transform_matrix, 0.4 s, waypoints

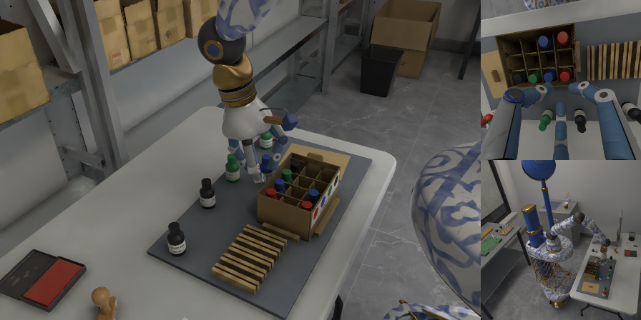R 485 111 684, -19 -15 -97, 38 90 -22, 29, tips 0 -22 146, 20 11 147, -19 12 146. Base. Camera 90 579 1147, 56 -59 -59, -73 -68 -3
matrix: -0.907 0.379 -0.186 0.485 0.408 0.900 -0.154 0.111 0.109 -0.216 -0.970 0.684; gripper: 0.029; thumb: 0.000 -0.022 0.146; index: 0.020 0.011 0.147; middle: -0.019 0.012 0.146
base: 0.000 0.000 0.000

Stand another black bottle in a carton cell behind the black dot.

matrix: -0.864 0.474 -0.169 0.580 0.503 0.822 -0.268 0.167 0.012 -0.317 -0.948 0.664; index: 0.019 0.011 0.147
